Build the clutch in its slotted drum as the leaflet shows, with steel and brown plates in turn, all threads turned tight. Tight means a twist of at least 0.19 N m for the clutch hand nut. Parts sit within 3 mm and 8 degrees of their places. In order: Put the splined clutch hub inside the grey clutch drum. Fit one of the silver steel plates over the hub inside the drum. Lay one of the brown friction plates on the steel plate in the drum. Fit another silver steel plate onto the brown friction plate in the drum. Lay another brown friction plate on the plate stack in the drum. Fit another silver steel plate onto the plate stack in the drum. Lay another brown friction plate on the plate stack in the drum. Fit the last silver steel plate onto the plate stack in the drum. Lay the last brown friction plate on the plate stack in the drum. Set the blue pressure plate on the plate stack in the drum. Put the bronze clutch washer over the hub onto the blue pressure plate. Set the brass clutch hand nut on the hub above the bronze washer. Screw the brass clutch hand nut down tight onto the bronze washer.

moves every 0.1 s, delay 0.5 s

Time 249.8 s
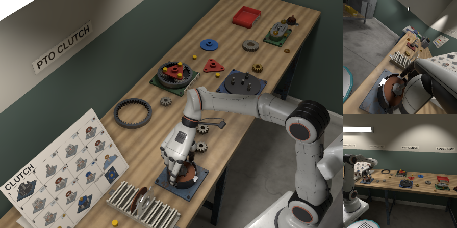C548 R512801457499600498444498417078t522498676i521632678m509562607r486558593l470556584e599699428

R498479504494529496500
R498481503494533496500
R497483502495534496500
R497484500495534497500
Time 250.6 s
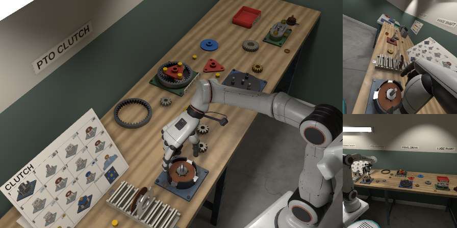C548 R511787458503599488412497453080t521498676i521635678m509562606r486557594l470556585e608697421

R495492491501524500500
R496494491501522501500
R496495491500520501500
R496495491500519501500
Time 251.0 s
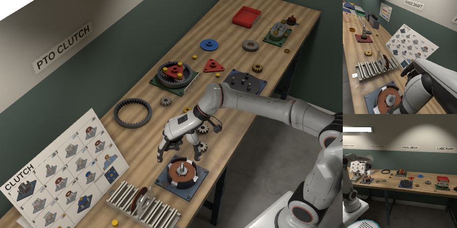C548 R508781457498598481400499502080t521498676i521635678m509562606r486557594l470556585e618695412

R497495490500519502500
R498496489499518503500
R498497489498518503500
R497497488498519502500
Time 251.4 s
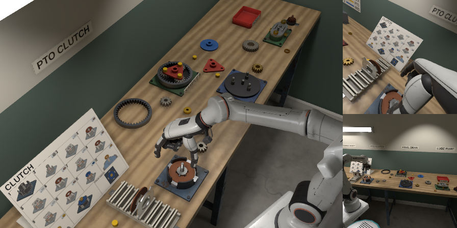C548 R505778453492598483407498537080t521498676i521635678m509562606r486557594l470556585e628696405

R497497487498519503500
R498498486498519504500
R499498486497519505500
R498498485497520505500
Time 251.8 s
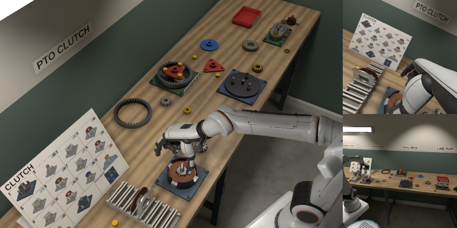C548 R503776449484597485421496561080t521498676i521635678m509562606r486557594l470556585e635697404

R498499482497522506500
R497499481497523506500
R496500479497524507500
R495503475499526509500
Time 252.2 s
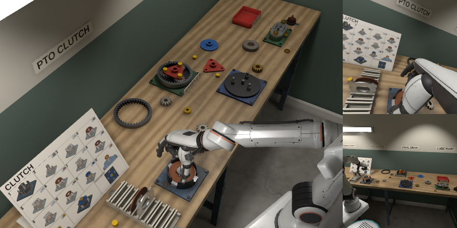C548 R501775443474596487442495581080t521498676i521635678m509562606r486557594l470556585e639698406

R493506471501528512500
R491509468503529514500
R490512467505529515500
R489514468506526515500
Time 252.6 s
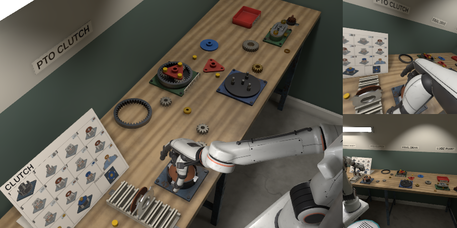C548 R499774436462592494472495596080t521498676i521635678m509562606r486557594l470556585e639697410

R489515471507524514500
R491513477506520511500
R493511483504514508500
R497506491502508505500
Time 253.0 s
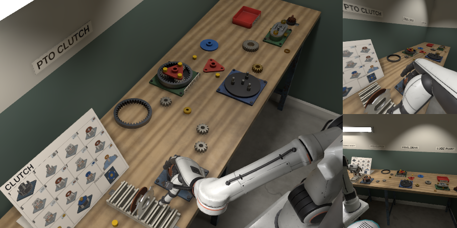C548 R495776424446583517516490598080t521498676i521635678m509562606r486557594l470556585e624695412

R500503498
hold
R501501501500500499500
R500500500
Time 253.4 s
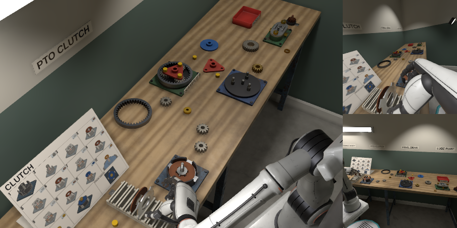C548 R490780414441568543549487586080t521498676i521635678m509562606r486557594l470556585e599698400

hold
hold
hold
hold
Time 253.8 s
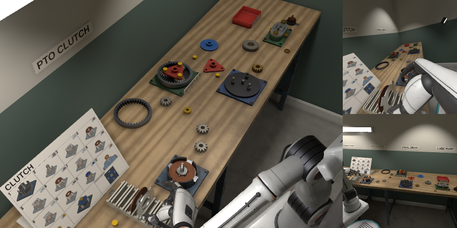C548 R489781413441566547553487584080t521498676i521635678m509562606r486557594l470556585e593700396

hold
hold
R501499502
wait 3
R494510505
R487519509
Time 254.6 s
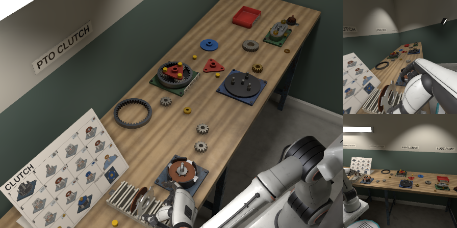C548 R489781412442566547553487584080t521498676i521635678m509562606r486557594l470556585e593701396

R482525512
R483525512
R486520510
R491513507
R496506503
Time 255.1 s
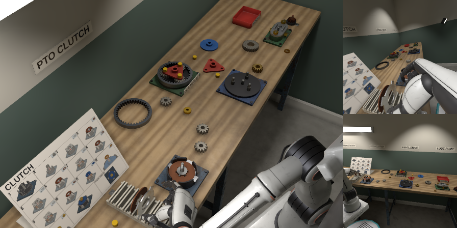C548 R488783413442566547553487584080t521498676i521635678m509562606r486557594l470556585e592701396

hold
hold
hold
hold
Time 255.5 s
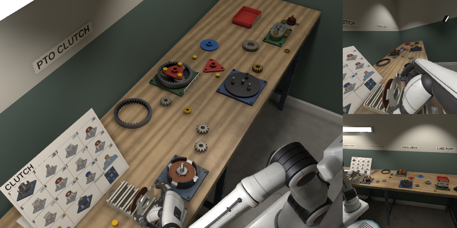C548 R481793418442566548553487583080t521498676i521635678m509562606r486557594l470556585e583705394

Rt500506500i500494500
R502499500
Rt500506500i500494500
Rt500506500i500494500
Rt500506500i500494500
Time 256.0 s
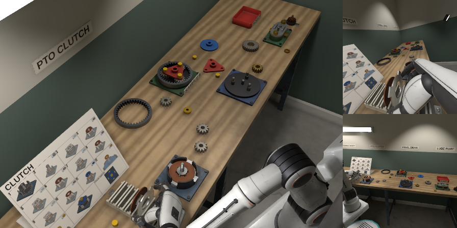C548 R479795419442566547553487584080t521498676i521635678m509562606r486557594l470556585e582706394

Rt500501500i500494500
Rt500503501i500497501
Rt500508501i500493501m500500497r500500497l501500497
R501499500t500511501i500491501m500499495r500500496
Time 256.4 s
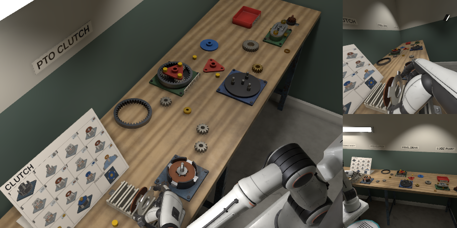C548 R480795419442566547553487584071t521504676i521629678m509562606r486557594l470556585e582705394

R501498500i501491500r500500496l501501496
R501490501t500510500m500500495r500500496l501501496
R502481502i501491500m500500495r500500496
R509472506498500500500r500500496l501501497
R519468511495500498500t502510500m500500496r500501496l500501497
R532476519492501495500m500500496r500501496l500501497
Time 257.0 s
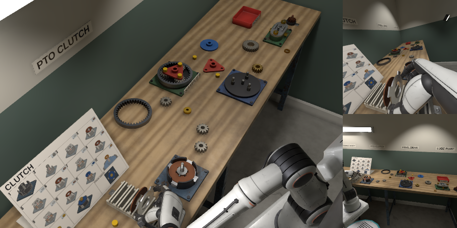C548 R480795419442566547553487584067t521506677i521626678m509561602r486557591l470556582e582705394

R541487526490502493500
R545493532487502490500m501500496r499501496l500501497
R542494535485502487500
R530496536484502481500m500501497l500501497
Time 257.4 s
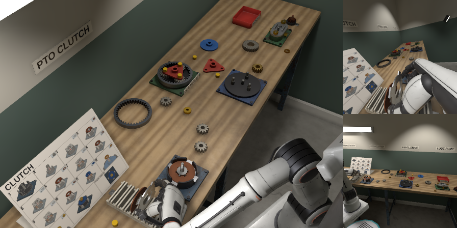C548 R482786420442568546553488584066t520506677i521626678m509561597r486557586l470557578e586703396

R516498536483501475500m500502498r500502498
R505500536483501472500
R501502535484500472500
R500503533485500474500
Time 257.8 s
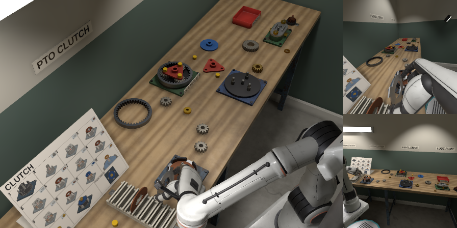C548 R500782431452581533553497585066t521506677i521626678m509561592r486558582l469558574e606696406

R501504531487500477500
R504507525492500485500
R506509517496500493500
R506505509499500497500
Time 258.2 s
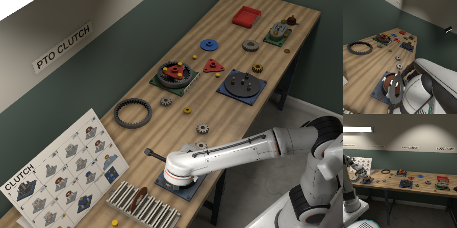C548 R509782445485598510554500584067t522506677i521626678m509563589r486560580l469559572e607696410

R503501504
hold
R501499500
hold
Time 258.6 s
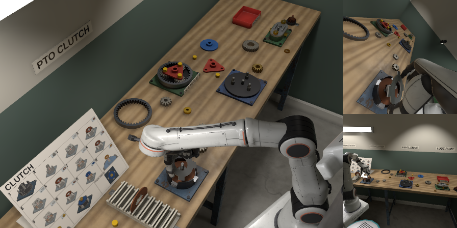C548 R511785456514599492554500584067t522506677i521626678m509563589r486560580l469559572e589701415

hold
Rt499509500m500501500r499501499
hold
hold
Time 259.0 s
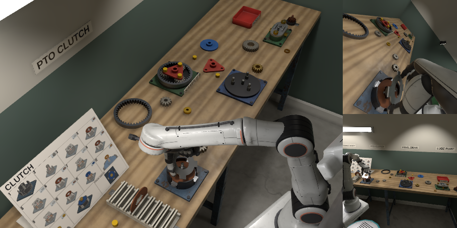C548 R512786457515598491554499584067t522506677i521626678m509563589r486560580l469559572e588701416

hold
hold
R502499499
hold
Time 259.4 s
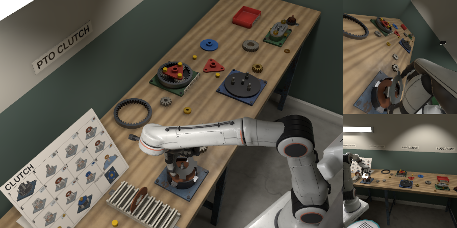C548 R512786457515598492554499584068t522506677i521626678m509564589r486560579l469559572e588701416

hold
hold
R503506499
R505515498
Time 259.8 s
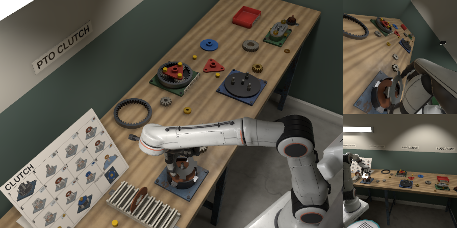C548 R512786457515598492554499584068t521506677i521626678m509564589r485561579l469559572e588701416

R503519500
R499517502
R498514502
R499512501
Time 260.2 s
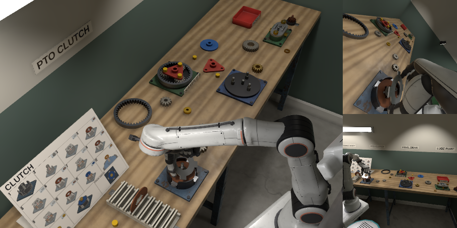C548 R512787457515598492554499584068t521506677i521626678m509564589r485561579l469559572e588701416

R500505501
hold
hold
hold
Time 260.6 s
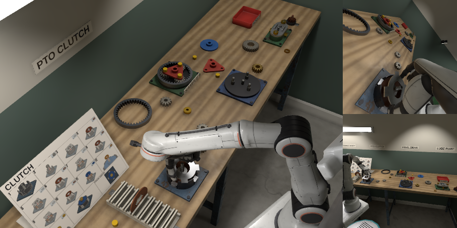C548 R512795457516598492554499584068t521506676i521626678m509564589r485561579l469559572e587702416

Rt500505500i500495500
Rt500499500i500499500
Ri500501500
R502497500t500498500i500502500
R502492500500498501500t500498500i500502500
R501487500500496501500t500497500i500503500
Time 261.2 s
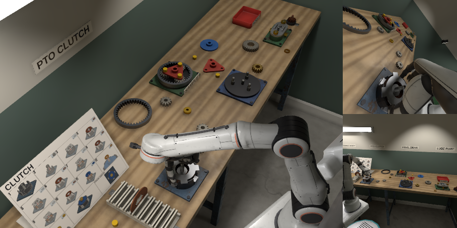C548 R512798457515598492554499584069t521505676i521626678m509564589r485561579l469559572e585702416

R501488499501490503500t500493500i500508500m500498506r500498505l501498505
R502493499502483505500t500488500i500513500m500497510l500498505
R504495499502478506500t501492501i500514499m500497511r500498510l501497508
R503495499502475507500t500492500m499500509r500499507l501498506
R503495499502475508500t500495500m499501506r500500505l501500504
R503496499501476507500i500501500r500500503l501500502
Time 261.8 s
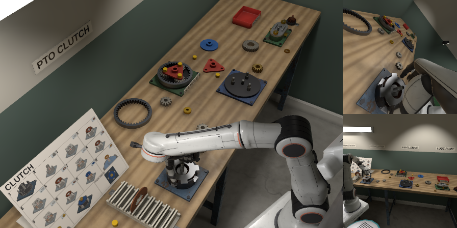C548 R512795457515599492551499586073t521503676i521629678m509564589r485561579l469559572e587701416

R503497499501481506500m500500502r500500503l501500503
R502497500501486505500
R502498500501493503500m500500501r500499502
hold
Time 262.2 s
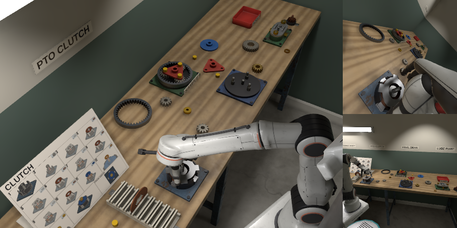C548 R512793457508600498522500598090t521491677i521644677m509561601r486558589l469556580e602697413

Rr500499501
R501499501
hold
Ri502500500m500500506
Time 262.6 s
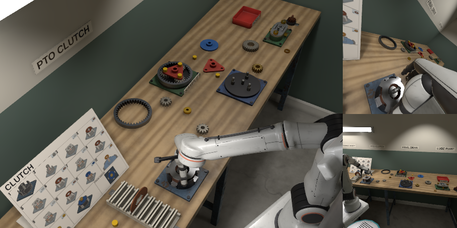C548 R512792457500600501492499600095t521488676i521645677m509562605r486558592l470556584e616695411

Rt500499500i506502500m499504529
Rt500497500i509503500m498534560
Rt500497499i509503500m500567562
Ri507502500m502580541
hold
Rm501527501
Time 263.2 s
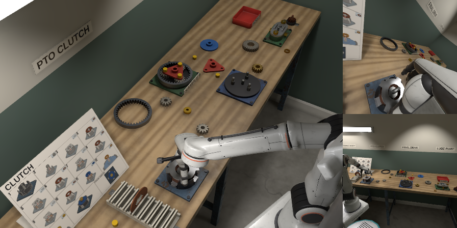C548 R512791457499600502491498600095t521488676i522645677m509562606r486557594l470556584e618695411

hold
hold
hold
hold
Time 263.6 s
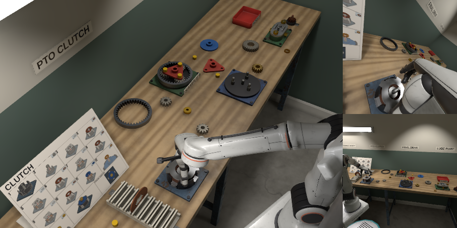C548 R512791457499600502491498600130t521485675i532649677m508622677r486557594l470556584e618695411

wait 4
R501508500t500503501i500497501m500497500
R501516500499500500500
R501517500m500497500
R501512500
R501506500
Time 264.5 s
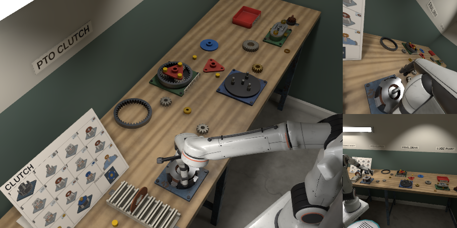C548 R512791457499600502491498600137t521485675i534648677m509649678r486557594l470556584e618695411

R501502500
hold
hold
hold
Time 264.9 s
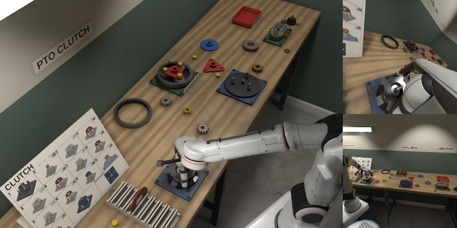C548 R512797457499600501491499600137t521487676i534645678m509646678r486557594l470556584e616695411

Rt500507501i500497500m500494501
Ri500497500
Ri500498499m500495500
Rt501500500i500506498m500496499
Rm500496499
Rm500495500
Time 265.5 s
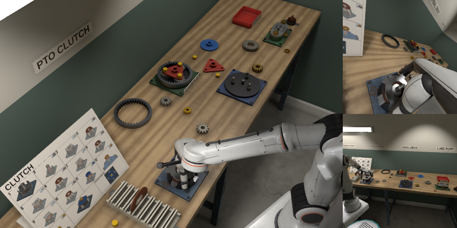C548 R512799457499600501491499600137t521487676i534645678m509646678r486557594l470556584e615695411

Rt500506501i500503499m500499500
Rt499512502i500501500m500497501r500501497l500500498
Rt499516503i500498501m500495501r500500496l501500496
Rm500493501r500500496
Ri500496501m500491500r500500496l501501496
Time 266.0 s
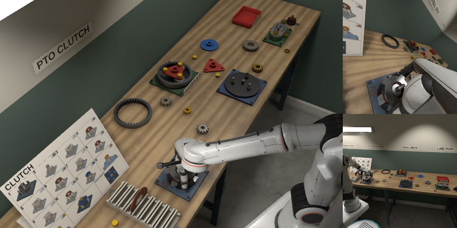C548 R512799457499600501491499600130t521489676i533642679m509639677r486557594l470556584e615695411

R501500501m500490500r500500496l501501496
R501499501500498500500m500491500r500501496
R501497500500494500500r500501496l500501497
R501496500500489500500r500501496l500501497
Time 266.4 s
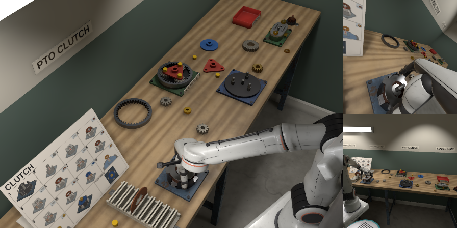C548 R512799457499600501491499600127t521493677i533643679m509640678r486557591l470556582e615695411

R501496501500483501500
R502497501500477501500i500499500r500501497l500501497
R502497501499474500500
R501497501499473500500r499502498l500501498
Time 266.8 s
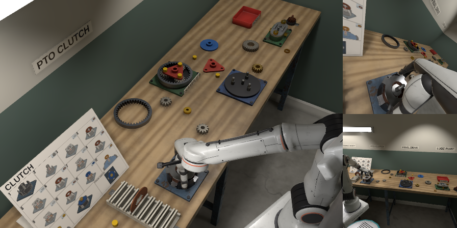C548 R512799457499600501490499599126t521492677i533641679m509639678r486557586l470557578e615695411

R501498501500472501500
R501498500500474501500
R501498500499476501500r500502498
R501498501499480501500
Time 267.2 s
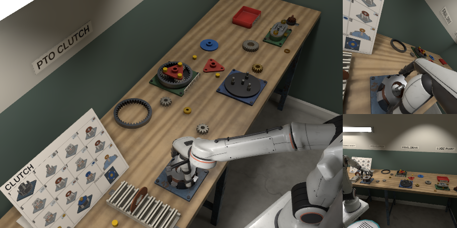C548 R512798457499600501466499594126t521492677i533641679m509639678r486558582l470558574e623695410

R501497502500486501500
R500497501500490501500
hold
R501499500499499501500
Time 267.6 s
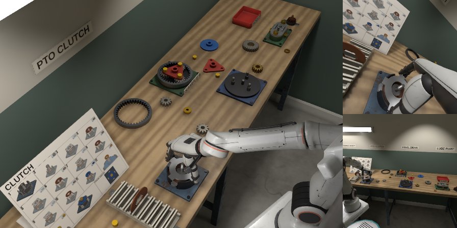C548 R512798457500600500431500572126t521492677i533641679m509639678r486560580l469559573e630696407

hold
hold
hold
R501499500498500502500
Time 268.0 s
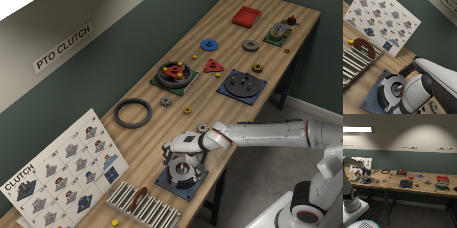C548 R512797457499600500416499554126t521492677i533640680m509639678r486561579l469559572e631696406

R502500501496500503500
R502500501495500504500
R502500501495500504500
R502500501495500504500
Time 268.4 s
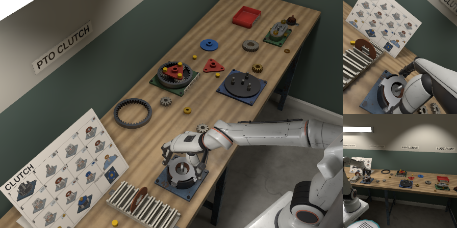C548 R512797457498600499415499553126t521492677i533640680m509639678r486561579l469559572e632696405

R501500501496500504500
R501500502498500503500
R501500501
R501500501
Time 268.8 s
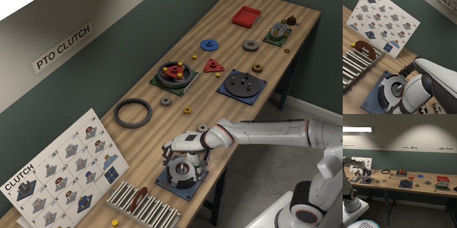C548 R512798457494600495415498553126t521492677i533640680m509639678r486561579l469559572e632696405

R501500501
R501501501
R501502500
R501504500
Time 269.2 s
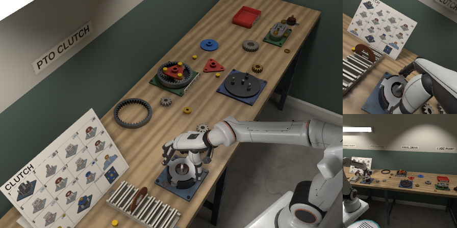C548 R512798457489599490416496554126t521492677i533640680m509639678r486561579l469559572e632696404

R501504500
R500504500
R500503500
hold
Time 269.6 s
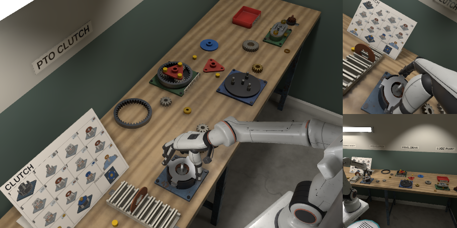C548 R512799457489599489416496554126t521492677i533640680m509639678r486561579l469559572e631696404

hold
hold
R501499500t500506501m500496500
Rt500499500m500499500
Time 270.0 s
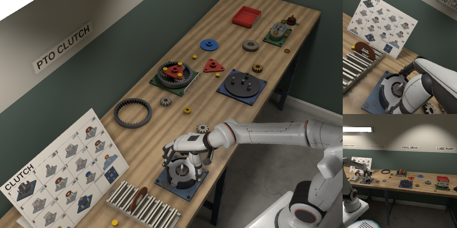C548 R512801457489599489416496554126t521492677i533640680m509639678r486561579l469559572e631696404

Ri500501500m500501500
R501497500t500499500i500503499m500502500
R501488500t500499500m500503500
R501478500499499500500m500503500
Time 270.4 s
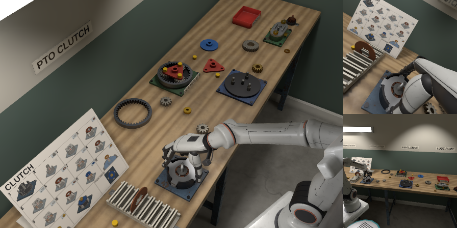C548 R512802457489599489416496554126t521492677i533640680m509639678r486561579l469559572e630696405

R500472501499493500500t500497500i500505499m500505500r500499502l500499502
R499469500498486499500i501509498m500506500
R495468497498480499500i501509498r500497509l501497507
R488471492498475500500r500498506l501498505
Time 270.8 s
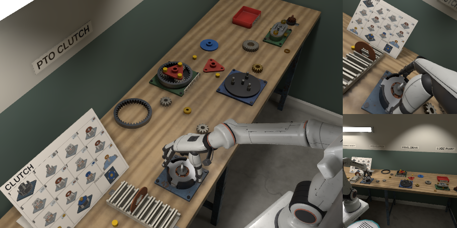C548 R512801457489599489416496554129t521490676i533639680m509640678r486561579l469559572e631696404

R481475488498470500500r500496506l501497505
R474479482499467500500t501499500r500498505l501498504
R469483477499465500500
R467488472500465501500r500500503
